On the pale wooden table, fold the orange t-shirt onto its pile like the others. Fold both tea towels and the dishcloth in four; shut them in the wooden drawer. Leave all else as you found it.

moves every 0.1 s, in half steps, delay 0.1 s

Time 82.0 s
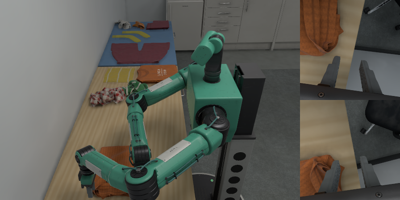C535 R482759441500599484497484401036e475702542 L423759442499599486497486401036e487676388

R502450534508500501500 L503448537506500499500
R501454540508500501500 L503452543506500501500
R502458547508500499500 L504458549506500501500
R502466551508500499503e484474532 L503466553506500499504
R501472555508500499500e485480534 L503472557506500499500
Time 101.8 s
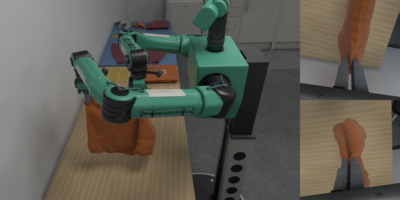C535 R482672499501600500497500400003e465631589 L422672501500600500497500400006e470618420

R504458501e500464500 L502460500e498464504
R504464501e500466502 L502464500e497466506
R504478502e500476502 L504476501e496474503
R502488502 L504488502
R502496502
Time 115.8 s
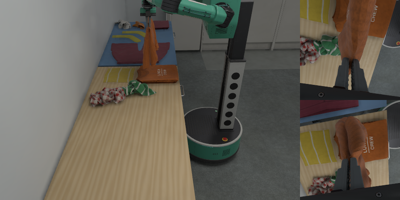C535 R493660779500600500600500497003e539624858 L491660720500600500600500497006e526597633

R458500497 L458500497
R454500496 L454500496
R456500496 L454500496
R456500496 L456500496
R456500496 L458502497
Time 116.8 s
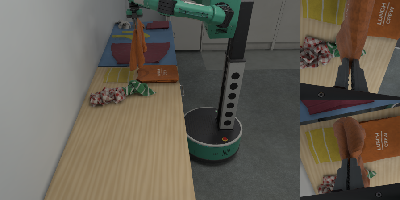C535 R469662778500600500600500497003e531624846 L467662719501600500600499497006e521603642

R456506496 L458508499
R458508497500500500500 L458508499
R458514497 L458514497
R458514499 L456514496
R460516497 L460518497
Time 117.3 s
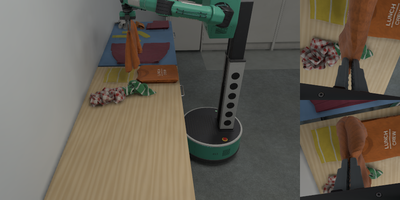C535 R456665778500600500600500497003e526624838 L454665718500600500600500497006e518606650

R468524498 L468524498
R478532497 L478530497
R494540497 L494538497
R506542499 L508542499
R516542500 L516542500
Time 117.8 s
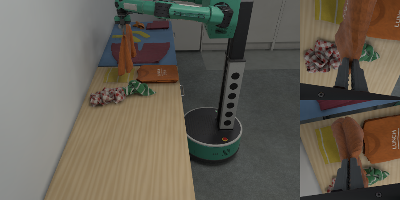C535 R448674777500600500600500497003e524628832 L446673718500600500600500497006e516612655

R522540499500500502500e506522513 L522540499500498502500
R530534500e511516522 L531536498499498504500
R538528501499500504500e511514526 L536530499499500504500
R542524499 L542524499501500504500
R542522499500500502500 L544522500
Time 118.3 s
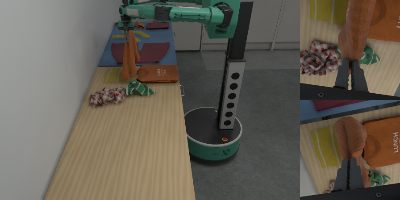C535 R454684777498600500600502497003e526633838 L452684718498600500600502497006e517615650

R542520499500500502500 L544520500500500502500
R542520499500500502500 L542522499500500502500
R544522500500500502500 L542522499
R544522500499500504500 L545522498500500502500e504504484
R540524499501500504500 L542522499501500504500e504500486
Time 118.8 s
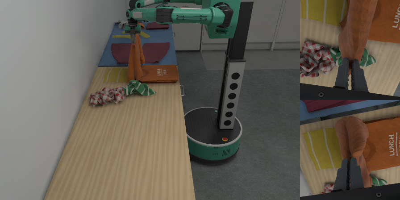C535 R465691777496600500600504497003e531637846 L463691718496600500600504498006e518616643

R540526499501500504500 L542524499501500506500
R540526499501500506500 L540528499499500506500
R540526499499498506500 L538528499499500506500
R538526501499498504500 L538526499
R538528499499500504500 L540526499501500504500
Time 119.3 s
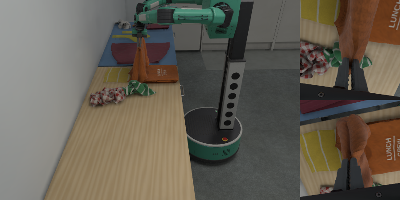C535 R476698777490600500600510497003e536641853 L474698718491600500600509498006e520616638

R538528499501500506500 L538528499501500504500
R538528499501500506500e512506516 L538528499499500506500
R536526499e510506513 L538528499499500506500
R536526501499500504500 L538526499
R538528499499500504500 L538526499501500504500
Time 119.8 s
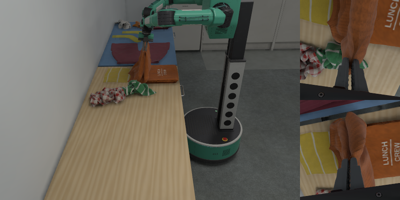C535 R485706777486599500599514497003e540644857 L484706718486599500599514498006e520618635

R538528499501500504500 L538528499
R530522500501500504500 L531522498499500504500
R520514499 L520514499e497504506
R512508500 L512506500e497502506
Le500498502
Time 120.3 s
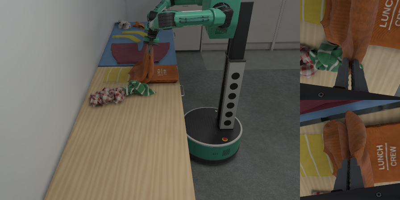C535 R493713777483599501598517497003e543648860 L492713718483599500599517498006e521621634

R502498498500500502500 L502500498
hold
hold
R502498500
hold
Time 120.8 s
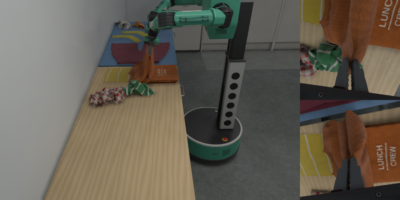C535 R494713777482598500598518497003e543648860 L492713718483599500599517498006e521620635

hold
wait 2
R512502500 L512502500500500502500
R524508501500500502500 L524508501501500504500
R536516503501500504500 L536516503501500504500
R542520503501500506500 L542520503499500504500
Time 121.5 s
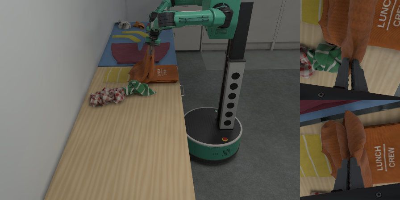C535 R497715777481598500598519497003e544649861 L495714718481598501598519498006e521621634

R544522504 L544522504499500506500
R544522504499500504500 L544522502499500506500
R544522504501500504500 L544522502501500504500
R544524502501500506500 L544524502501500504500
R542524501e513510508 L542526499499500506500
